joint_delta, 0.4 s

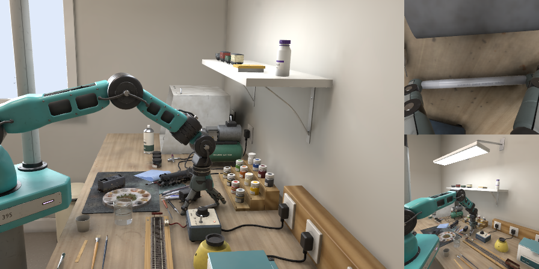R joints -56 70 63 0 47 -17, 367 520 9, 0 0 -100, 29 96 0, 106, tips 0 -69 118, 19 82 112, 0 72 118, -19 86 108. Camera 1089 -433 565, -59 77 -24, 79 61 3

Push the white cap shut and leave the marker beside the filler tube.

R500500500500499500500t500513507i500496503m500475510r500493505
